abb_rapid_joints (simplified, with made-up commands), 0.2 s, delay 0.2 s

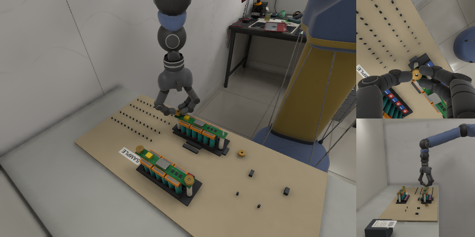R joints 106 64 -119 97 -75 5 -12, 718 -563 106, 0 1 -100, -69 72 1, 12, tips 0 -18 158, 15 16 160, -15 17 161. Torso joints 712. Base. Camera 1147 -312 529, -64 -37 -67, -46 88 -5
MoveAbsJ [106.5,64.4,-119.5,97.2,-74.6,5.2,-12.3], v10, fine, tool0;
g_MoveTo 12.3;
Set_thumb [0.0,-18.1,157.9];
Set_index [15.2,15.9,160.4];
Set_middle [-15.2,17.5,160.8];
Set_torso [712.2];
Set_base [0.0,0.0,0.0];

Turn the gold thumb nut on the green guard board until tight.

MoveAbsJ [103.8,64.9,-116.0,96.9,-76.0,4.4,31.0], v80, fine, tool0;
g_MoveTo 0.0;
Set_thumb [0.0,-13.3,155.9];
Set_index [15.2,11.7,158.6];
Set_middle [-15.2,10.9,157.6];
Set_torso [714.1];
Set_base [0.1,0.0,0.0];
